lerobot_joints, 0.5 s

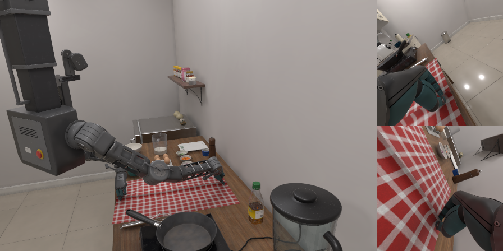R joints 34 36 -10 46 67 -44 -89, 667 -552 13, 36 -35 -87, 72 70 1, 0, tips 16 42 121, 17 55 123, 6 44 65, -10 41 57. L joints 41 11 -82 95 75 -71 -62, 249 -125 13, -2 -2 -100, 72 69 -3, 0, tips 16 -40 122, 17 -54 123, 7 -44 65, -10 -41 58. Torso joints 391. Base. Camera -614 -1200 827, 79 54 -30, 55 -83 -5
{"right_j1.pos": 33.5, "right_j2.pos": 36.5, "right_j3.pos": -9.6, "right_j4.pos": 45.6, "right_j5.pos": 67.4, "right_j6.pos": -44.0, "right_j7.pos": -88.7, "right_grip.pos": 0, "right_thumb_x.pos": 15.7, "right_thumb_y.pos": 41.8, "right_thumb_z.pos": 121.1, "right_index_x.pos": 16.5, "right_index_y.pos": 55.3, "right_index_z.pos": 122.7, "right_middle_x.pos": 6.4, "right_middle_y.pos": 43.8, "right_middle_z.pos": 65.1, "right_ring_x.pos": -9.9, "right_ring_y.pos": 41.2, "right_ring_z.pos": 57.5, "left_j1.pos": 40.7, "left_j2.pos": 11.5, "left_j3.pos": -81.5, "left_j4.pos": 95.5, "left_j5.pos": 75.4, "left_j6.pos": -70.9, "left_j7.pos": -62.1, "left_grip.pos": 0, "left_thumb_x.pos": 16.0, "left_thumb_y.pos": -39.6, "left_thumb_z.pos": 122.2, "left_index_x.pos": 17.3, "left_index_y.pos": -53.7, "left_index_z.pos": 123.0, "left_middle_x.pos": 6.7, "left_middle_y.pos": -44.0, "left_middle_z.pos": 64.8, "left_ring_x.pos": -10.1, "left_ring_y.pos": -41.2, "left_ring_z.pos": 57.9, "t1.pos": 391.0, "forward.pos": 0.0, "left.pos": 0.0, "turn_left.pos": 0.0}

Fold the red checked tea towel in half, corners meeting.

{"right_j1.pos": 32.2, "right_j2.pos": 37.5, "right_j3.pos": -9.7, "right_j4.pos": 48.5, "right_j5.pos": 66.2, "right_j6.pos": -44.9, "right_j7.pos": -85.4, "right_grip.pos": 0, "right_thumb_x.pos": 19.7, "right_thumb_y.pos": 69.3, "right_thumb_z.pos": 107.6, "right_index_x.pos": 22.5, "right_index_y.pos": 26.8, "right_index_z.pos": 108.2, "right_middle_x.pos": 6.4, "right_middle_y.pos": 44.8, "right_middle_z.pos": 63.1, "right_ring_x.pos": -9.9, "right_ring_y.pos": 42.8, "right_ring_z.pos": 55.6, "left_j1.pos": 41.1, "left_j2.pos": 12.0, "left_j3.pos": -81.2, "left_j4.pos": 97.0, "left_j5.pos": 75.6, "left_j6.pos": -71.6, "left_j7.pos": -61.0, "left_grip.pos": 0, "left_thumb_x.pos": 19.7, "left_thumb_y.pos": -69.8, "left_thumb_z.pos": 107.2, "left_index_x.pos": 22.2, "left_index_y.pos": -26.8, "left_index_z.pos": 108.1, "left_middle_x.pos": 6.7, "left_middle_y.pos": -45.0, "left_middle_z.pos": 63.1, "left_ring_x.pos": -10.1, "left_ring_y.pos": -42.0, "left_ring_z.pos": 56.1, "t1.pos": 390.3, "forward.pos": 0.0, "left.pos": 0.0, "turn_left.pos": 0.0}
